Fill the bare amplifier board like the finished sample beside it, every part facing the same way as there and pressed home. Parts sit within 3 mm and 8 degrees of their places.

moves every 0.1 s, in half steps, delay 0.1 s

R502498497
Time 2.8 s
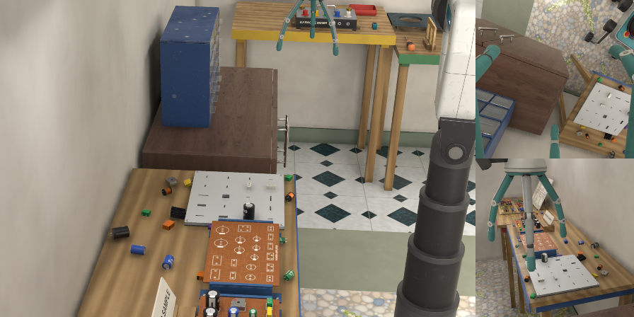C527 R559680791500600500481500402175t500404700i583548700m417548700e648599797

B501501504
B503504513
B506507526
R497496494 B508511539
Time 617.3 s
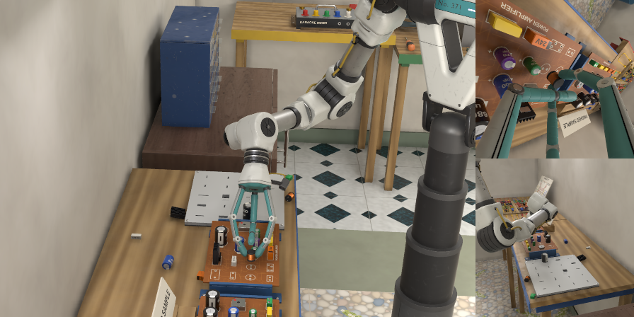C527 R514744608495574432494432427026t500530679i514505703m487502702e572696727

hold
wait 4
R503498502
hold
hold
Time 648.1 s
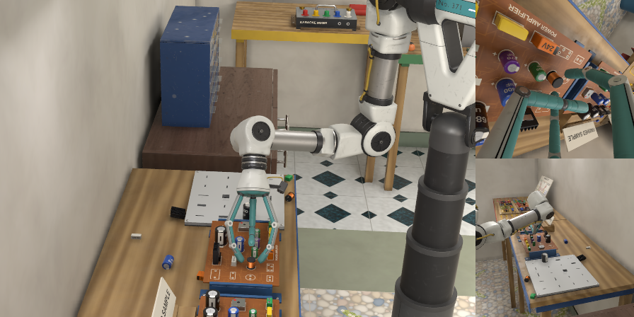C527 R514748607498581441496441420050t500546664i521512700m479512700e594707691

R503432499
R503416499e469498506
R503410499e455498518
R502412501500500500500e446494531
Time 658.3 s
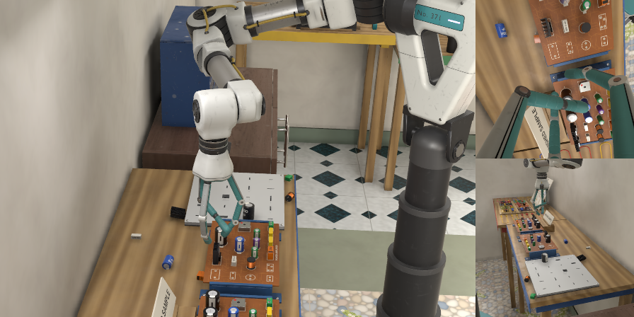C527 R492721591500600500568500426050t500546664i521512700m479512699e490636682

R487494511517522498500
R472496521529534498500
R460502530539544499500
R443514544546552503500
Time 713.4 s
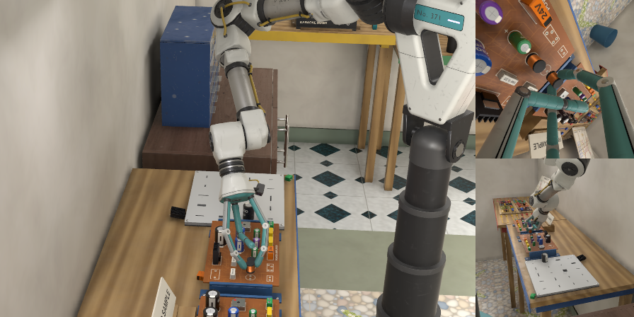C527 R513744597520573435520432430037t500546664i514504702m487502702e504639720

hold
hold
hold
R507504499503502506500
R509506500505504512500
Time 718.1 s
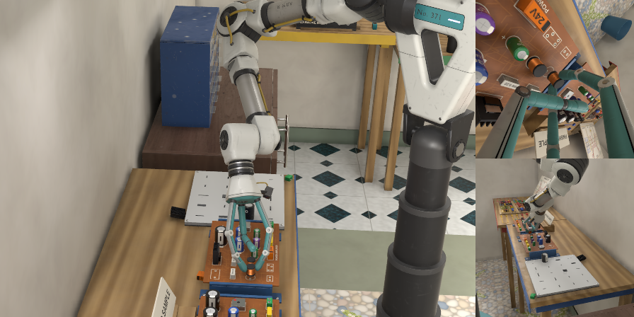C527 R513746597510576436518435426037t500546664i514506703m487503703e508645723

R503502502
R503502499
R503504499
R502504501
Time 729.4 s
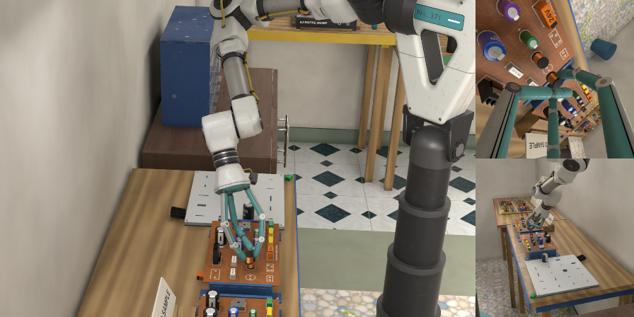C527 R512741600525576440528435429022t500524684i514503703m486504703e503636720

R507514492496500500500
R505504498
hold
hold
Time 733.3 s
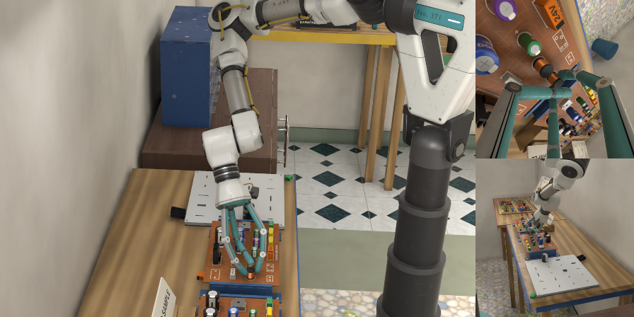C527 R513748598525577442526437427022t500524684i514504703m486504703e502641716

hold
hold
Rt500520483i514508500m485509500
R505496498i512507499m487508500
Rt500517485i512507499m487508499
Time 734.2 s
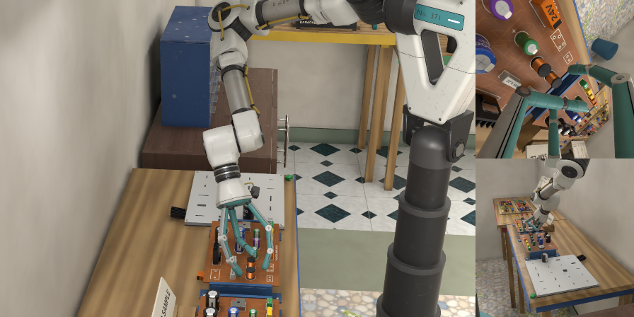C527 R513747597525577442526437427064t500546664i530515701m469516701e502641716

Rm501500499
hold
Rm500501499
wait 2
R500480509501498503500
R492462518502494508500
R479450541506482522500
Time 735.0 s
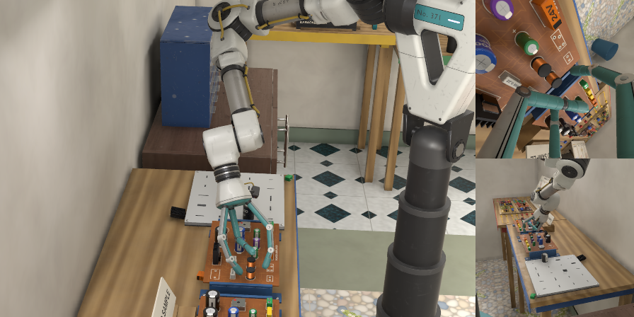C527 R513747598525578442526437427063t500546664i530517700m471517699e502641716

R466452561509472533500
R453460584513464542500
R442468598517458544500
R436478609518456545500
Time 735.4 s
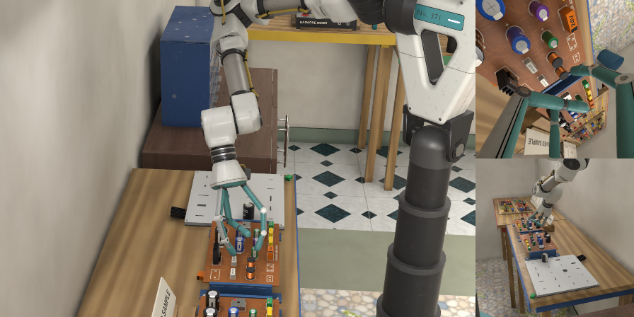C527 R507740607519584449546446429063t500546664i530517700m471517699e503632723

R434484612519456540500
R433492614519456539500
R432498616520456537500
R432504616523454536500
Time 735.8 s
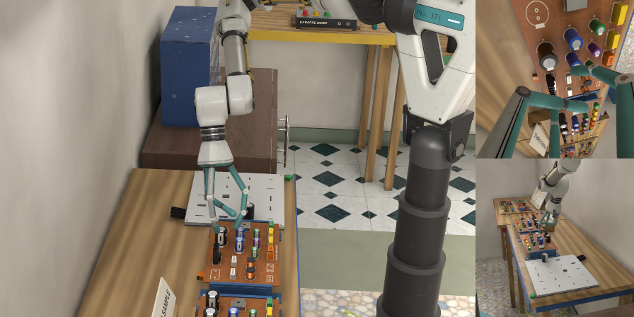C527 R495737627509592462574468441063t500546664i530517700m471517699e507623731

R432508616524454534500
R433512614525454533500
R433518614526454531500
R435526610529452530500
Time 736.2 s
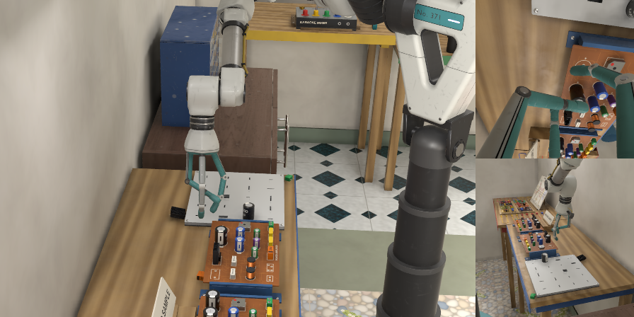C527 R482739648498597475592492461063t500546664i530517700m471517699e511618737

R437532607530452528500
R445538593530454524500
R454540577529458521500
R468542556522468517500
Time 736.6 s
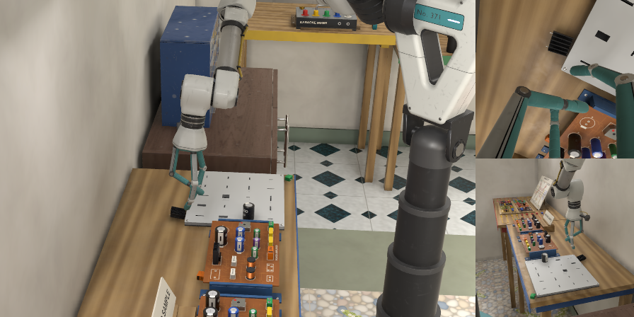C527 R470745667487599490599512488063t500546664i530517700m471517699e513616739

R481540538515478511500
R492528523
hold
hold
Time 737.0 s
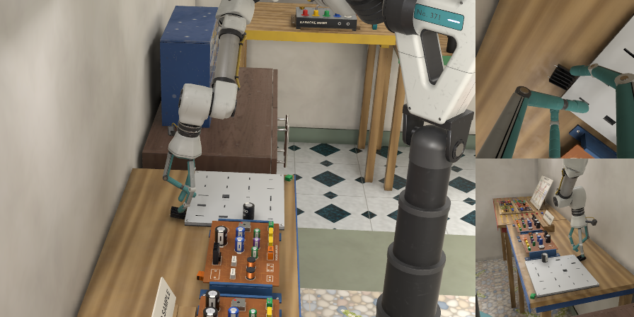C527 R465752676481598498598519505063t500546664i530517700m471517699e512619737

R503498499501500503500
hold
hold
R503498499500500500500
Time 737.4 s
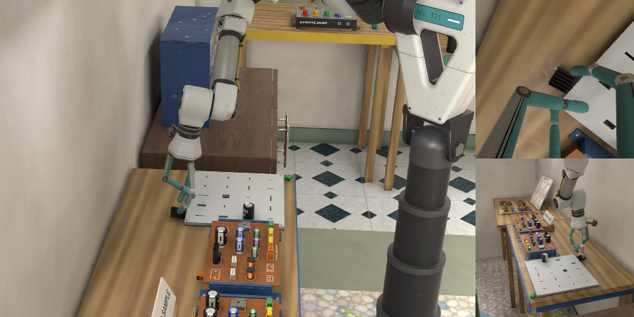C527 R465753676480598498598520506063t500546664i530517700m471517699e512620737

hold
hold
R503496499
hold
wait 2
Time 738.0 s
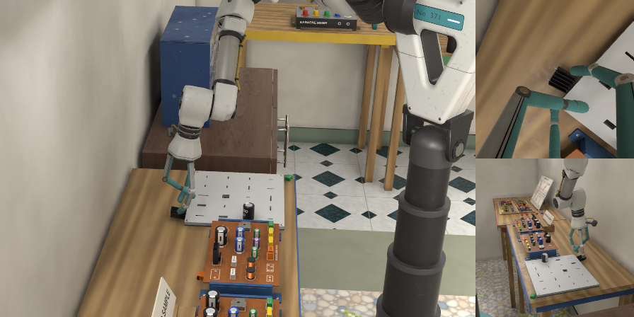C527 R465753676480598498598520506063t500546664i530517700m471517699e512620737

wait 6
R502498501
hold
hold
R503496499
hold
hold
R503510499501502503500
R501524498502504505500
R503530499
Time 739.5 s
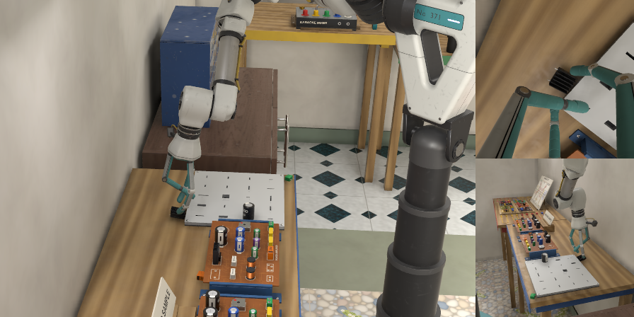C527 R464754676480598498598520505063t500546664i530517700m471517699e512620737

R503526499
R503518499501500503500
R502510501
hold
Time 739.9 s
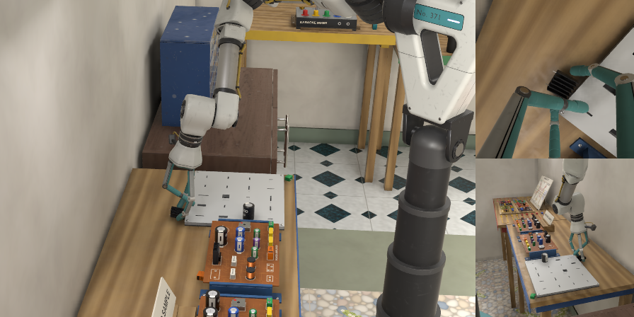C527 R464758676478598499597522504063t500546664i530517700m471517699e511623735

R503500499
hold
hold
Ri494497501m505497502
Ri494497502
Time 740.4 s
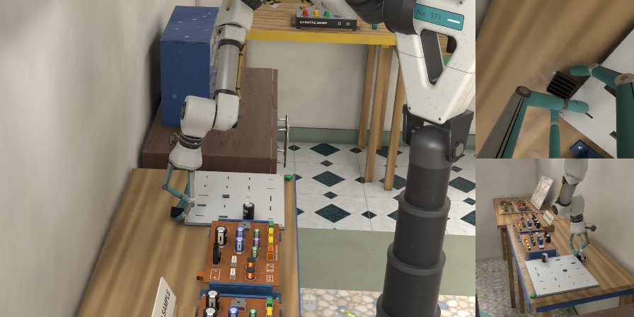C527 R464759676478597499597522504063t500546664i529517700m471517699e511624735

Ri494497501
Ri493497501m506497501
Ri493497500m507496500
Ri492496500m508496500
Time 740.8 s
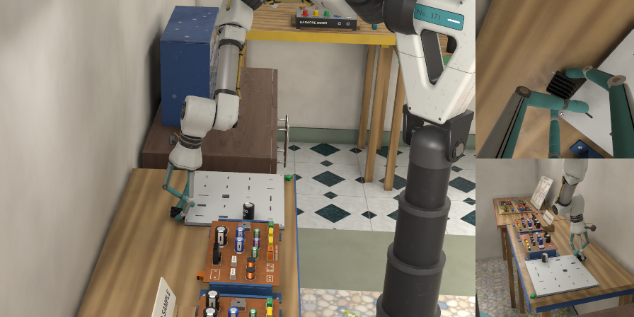C527 R464759676478597499597522504053t500546664i522513702m477513702e511624735

Ri491496499m509496499
Rm509498499
Ri492498499
Ri492499499
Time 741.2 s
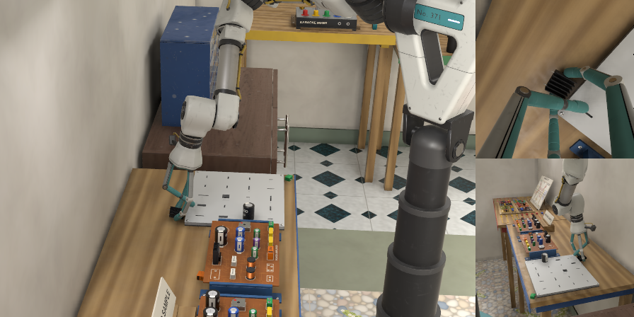C527 R464758676478597499597522504051t500546664i522510703m478511703e511624735

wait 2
R506480501500506500500
R510460506499516497500
R521446512498540496500
R534444521497562494500
R548452529498582492500
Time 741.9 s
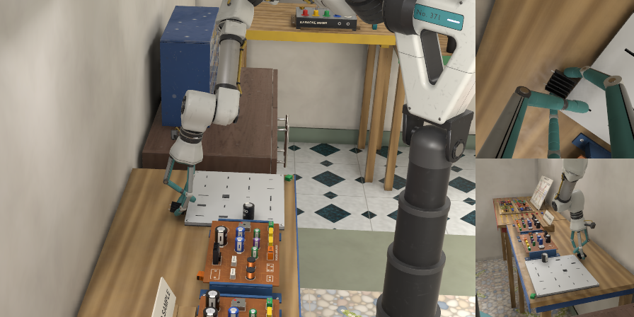C527 R465754677479598501598521495051t500546664i522511703m478510703e512621737

R557460537499596490500
R564472541502602492500
R569482544503606495500
R569492544505606498500
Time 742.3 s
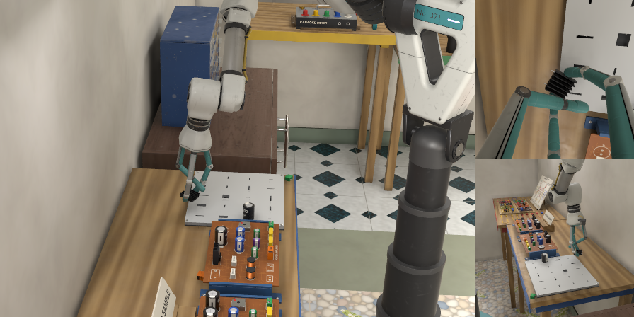C527 R474747683486599509583516446051t500546664i522511703m478510703e514615740

R566500542507606499500
R557508537510596503500
R548514529510584503500
R535522520510564503500
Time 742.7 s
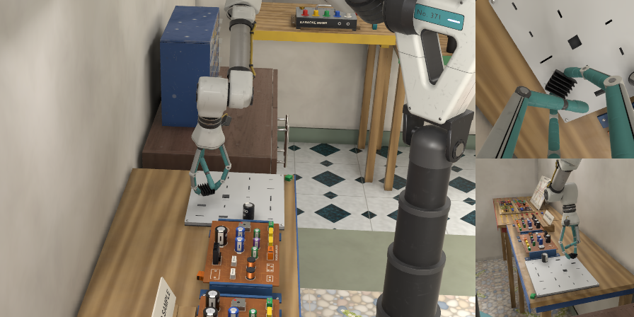C527 R486747691495598518537519409051t500546664i522511703m478510703e515614741

R524526514506544501500
R514520508503524502500
R507510504502512501500
hold
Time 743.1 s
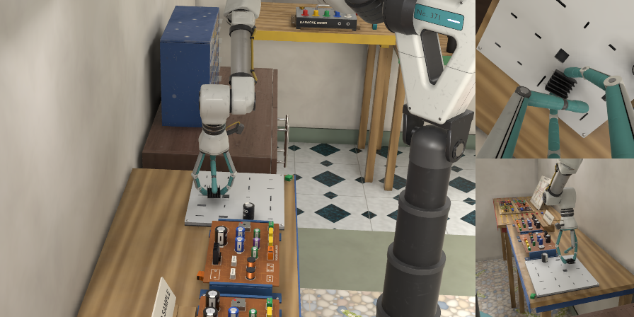C527 R490751694500597523508523403051t500546664i522511703m478510703e514617740

hold
R503496499
hold
R503502499500498500500
R502512501498496499500
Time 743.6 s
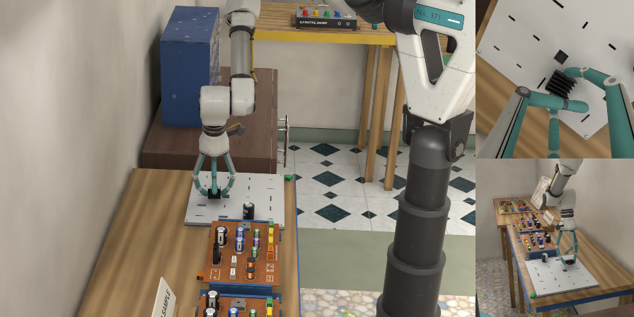C527 R491751694500597523506523403051t500546664i522511703m478510703e514617740

R502518501
R502518501498498499500
R503512499
hold
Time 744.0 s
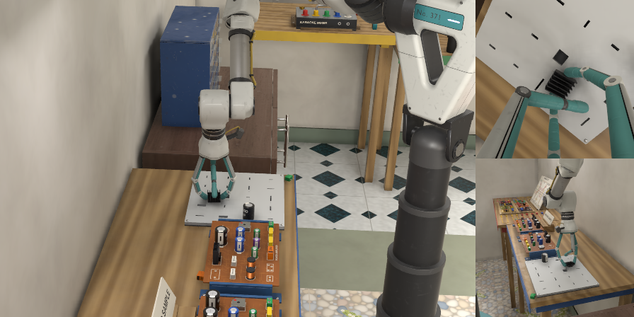C527 R491755695500597523508522403051t500546664i522511703m478510703e513618739

R503500499
hold
hold
Rt500490509i508505500m492505500
hold
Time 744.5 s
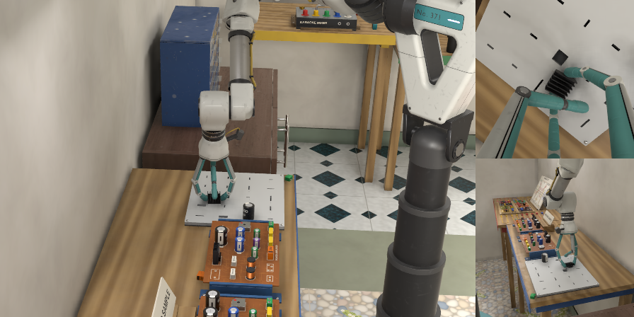C527 R491755694500597522508522403051t500546664i522511703m478511703e513619739

Rt500490509i508504500m492504500
Rt500492507m492504499
Rt500494506i500500499
Rt500496504i498499500m497502500
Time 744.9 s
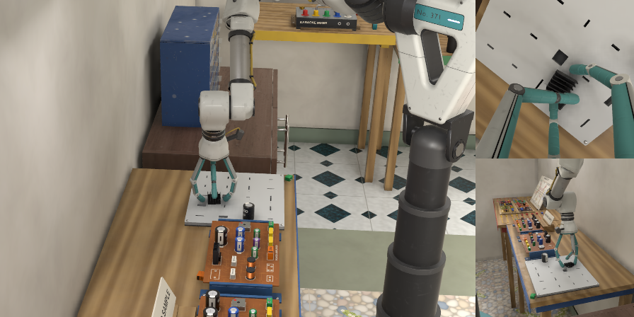C527 R491755694500597522508522403055t500532676i530515703m468516702e513619739

Ri498500499m503499500
Rm506497500
Rm510496500
Ri500501499m504499499
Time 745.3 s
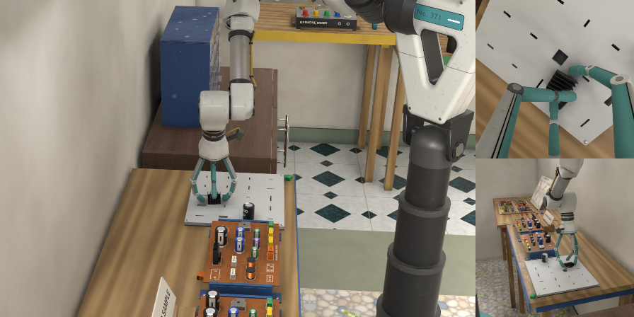C527 R491755694500597522508522403051t500530679i528515702m471515702e513619739

Ri501501498m500501498
Ri501501498m497503498
Rm497502499
hold
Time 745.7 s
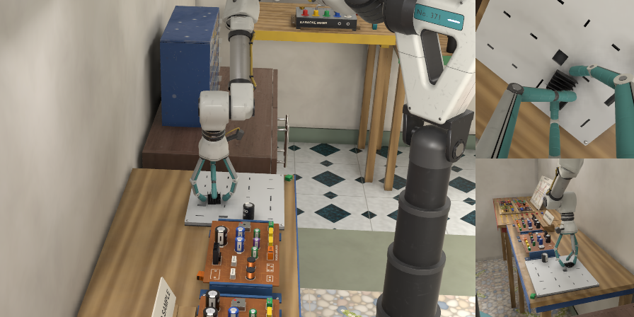C527 R491755694500597522508522403050t500530679i529516700m472516700e513619739

R504492498504500500500
R503482495513500501500
R501474489524500502500
R502470485537500503500
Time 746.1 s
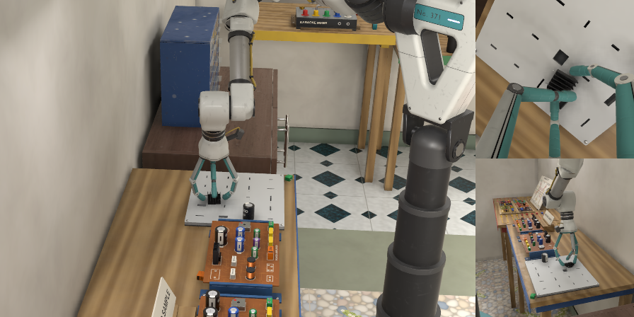C527 R490754694500596526508526404051t500530679i529516700m471516700e513619738

R501472478550500505500
R500474472559500506500
R499482469565502507500
R499488469568502506500
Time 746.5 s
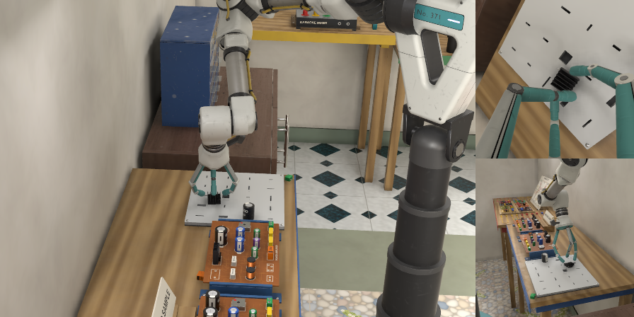C527 R490749693498585552506552415051t500530679i529516700m471516700e507631729

R501496473565500507500i500501500
R501500478559500506500e477584382
R503504483549500507500e483560396
R501506487538500506500e484538411
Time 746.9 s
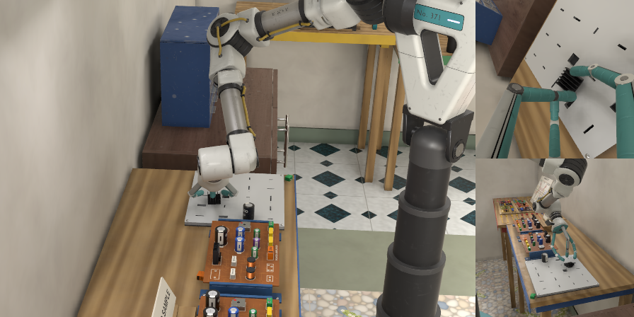C527 R490747690497561579504580439052t500530679i529517700m471516700e502648709

R500506491526498503500e488522436
hold
hold
R503498502502500501500
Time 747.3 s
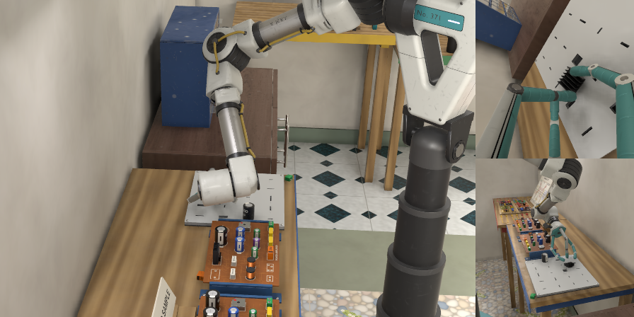C527 R489747689495548587503588452052t500530679i529517700m471516700e499654696

hold
hold
hold
hold
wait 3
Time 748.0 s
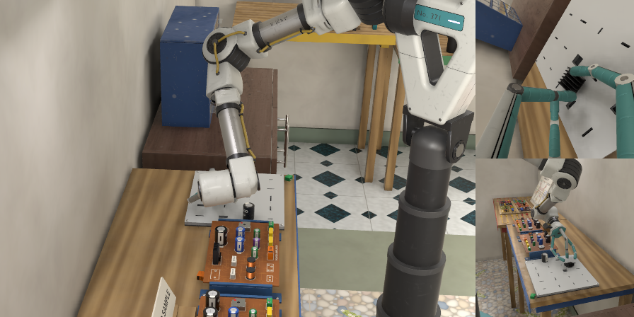C527 R489748689495548588503588452052t500530679i529517700m471516700e499654696

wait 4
R504510500e497498489
R504524500e494498478
R503530499e494500474
R501526498e495500476
R502518501e494498483
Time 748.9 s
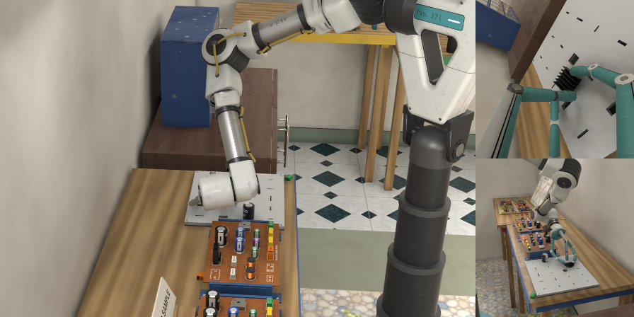C527 R490751689495548588503588452052t500530679i529517700m471516700e499654693

Re494494487
R503504499
R503500499
hold
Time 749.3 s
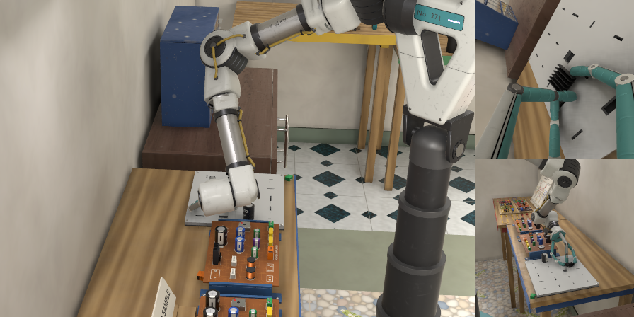C527 R489754689495548588503588452052t500530679i529517700m471516700e498653690

hold
R502484501e493484501
R503472499e485470498
R503464499e482464499
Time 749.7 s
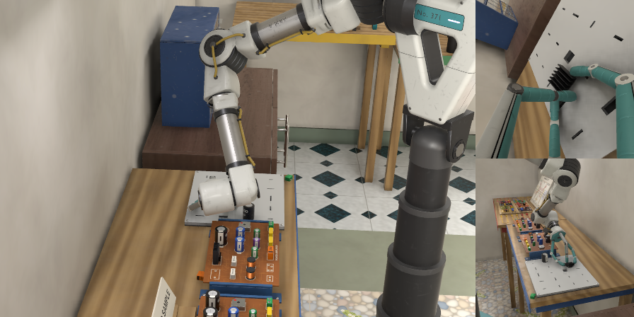C527 R489753689495548588503588452052t500530679i529517700m471516700e497653690

R504466500e486468501
R504476500
R503486502500502500500
hold
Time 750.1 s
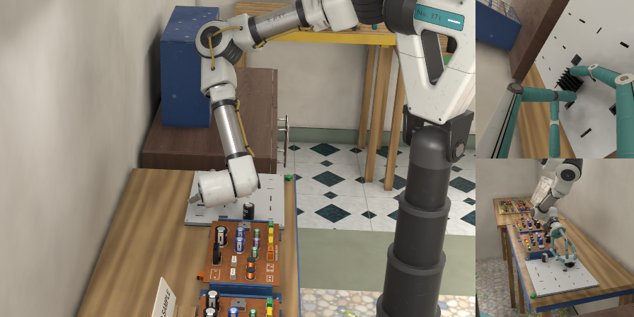C527 R490748689495548588503588452052t500530679i529517700m471516700e495647690

hold
hold
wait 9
R506510497500504500500
R509520496500510500500
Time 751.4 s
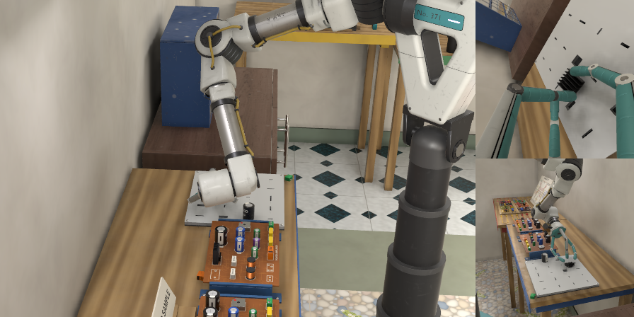C527 R490748689496548588502588452052t500530679i529517700m471516700e495647690

R508528498
R505526498
R503518499
R503510499
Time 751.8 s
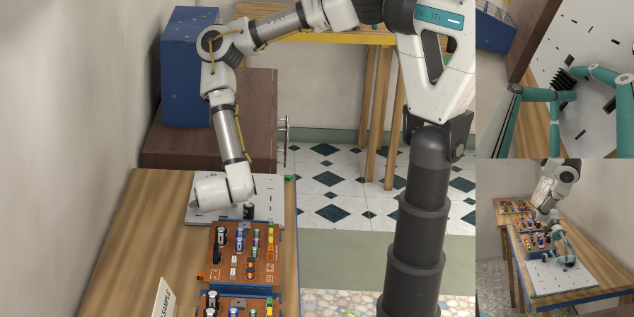C527 R491752689500548588500588452052t500530679i529517700m471516700e496650688

hold
hold
hold
hold
Ri487492501m513493501
